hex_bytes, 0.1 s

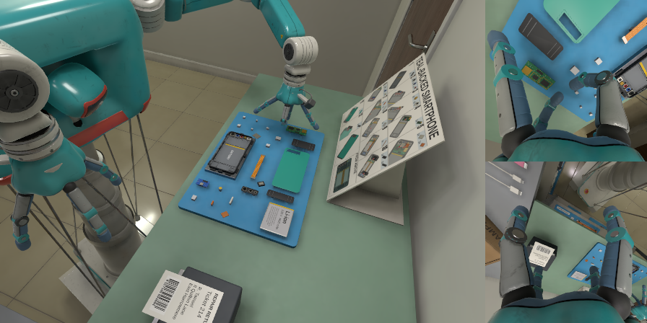R -230 368 256, 0 100 0, 59 0 81, 126, tips 0 -73 123, 72 0 123, 0 72 123, -72 0 123. L 163 523 704, -2 100 -9, -35 -9 -93, 17, tips 0 15 111, 92 0 112, 0 -15 111, -96 0 109. Camera 592, 4 70 71, 100 -6 0

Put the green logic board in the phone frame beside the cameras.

80080080080080080000080080080080080080080080080080080080087177686083E7F47F0CD68008238008008008008007DC801800800800
